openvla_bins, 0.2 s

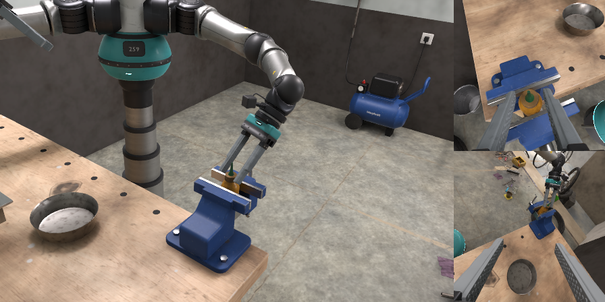R -400 -236 851, 73 62 29, 26 14 -96, 80. L 11 50 891, -56 83 4, -61 -45 65, 42. Camera 647, 6 -86 -50

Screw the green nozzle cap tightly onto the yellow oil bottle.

128 128 128 128 128 128 255 128 127 127 130 99 111 135
